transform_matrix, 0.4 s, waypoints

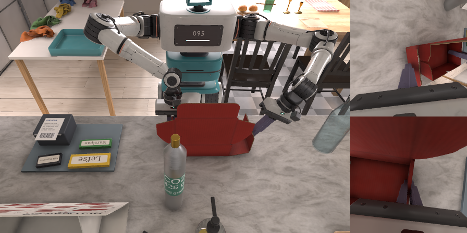R 476 -113 29, 27 -1 -96, 0 -100 1, 9. L 482 206 61, 0 -47 -88, 0 -88 47, 0. Base. Camera 1107 -127 776, -71 3 -70, 2 100 2
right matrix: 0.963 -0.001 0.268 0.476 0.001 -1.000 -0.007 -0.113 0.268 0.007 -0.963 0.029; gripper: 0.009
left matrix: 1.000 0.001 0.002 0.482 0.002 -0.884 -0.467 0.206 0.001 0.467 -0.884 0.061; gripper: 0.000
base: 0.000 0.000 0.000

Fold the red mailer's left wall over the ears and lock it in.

right matrix: 0.966 0.000 0.259 0.475 0.000 -1.000 -0.001 -0.111 0.259 0.001 -0.966 0.024; gripper: 0.004
left matrix: 1.000 0.001 0.002 0.482 0.001 -0.928 -0.373 0.179 0.001 0.373 -0.928 0.085; gripper: 0.040
